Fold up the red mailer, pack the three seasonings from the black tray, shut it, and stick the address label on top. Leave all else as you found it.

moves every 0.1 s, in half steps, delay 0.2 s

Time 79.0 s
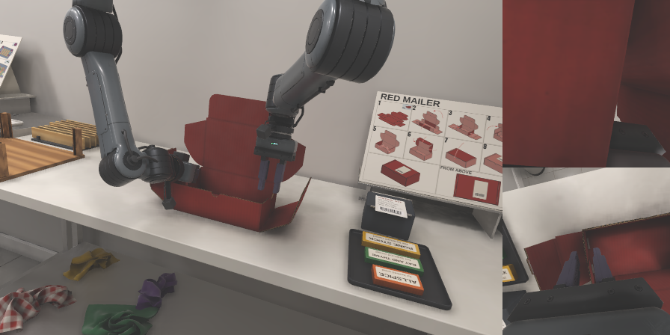C518 R515572437494598483405500532035e527489363 L464582474529536588405500532002e411496432

R552466505554500483500e585450433
R555470506554500486503e570444437
R557484502546502498500e567438443
R559498495533502511500e566438454
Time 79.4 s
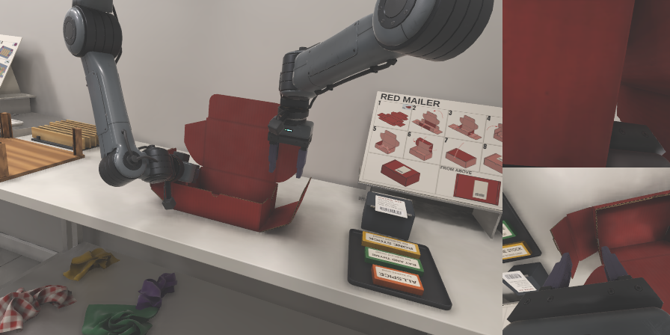C518 R525562438506598518405499532060e544481348 L464582474529536588405500532002e411496433

R557504490527500519500e561444466
R559516486520500530500e571452484
R564530479512498542500
R566530478508498546500
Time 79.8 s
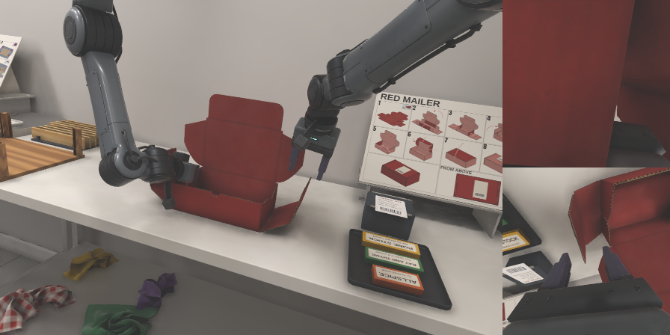C518 R537561437497591542406483531060e558468338 L464582474530536588405500532002e411496433

R560526478505498543500
R543518482503498531500
R521508490
hold
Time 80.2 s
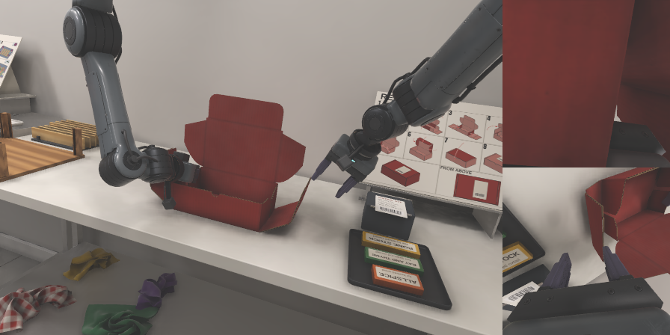C518 R550567433470583547416453528060e573461341 L464582474530536588405500532002e411496433

hold
R502502499500500500500
hold
R500500497
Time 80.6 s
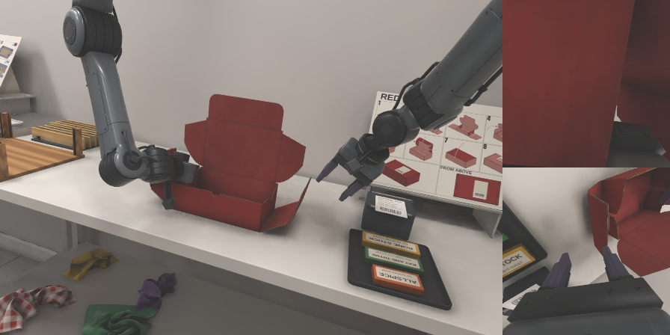C518 R551567433467581548418450527060e575461342 L464582474530536588405500532002e411496433

hold
R502500496
R503500495
hold
hold
